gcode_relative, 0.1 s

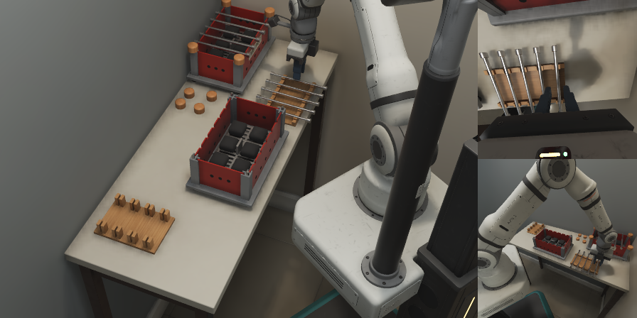R 579 -162 54, 0 0 -100, 53 -85 0, 24. Base. Camera -520 819 1271, 56 -39 -73, -57 -82 0

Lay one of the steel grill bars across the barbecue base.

G91 G1 X0.3 Y0.3 Z-4.2
